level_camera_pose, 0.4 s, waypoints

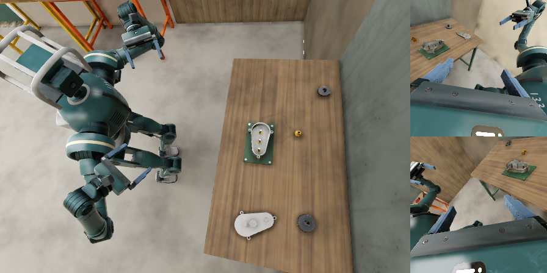R -355 646 196, 49 47 74, 69 32 -66, 110. L -348 618 606, 28 45 -85, -94 -7 -35, 110. Base. Camera 1031, -15 91 37, 99 17 0
R411662299549547574569532434110 L413654402528545415406493465110 B500500500

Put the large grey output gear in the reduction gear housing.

R412662299549547574569532435110 L413654402528545415406493466110 B586503463
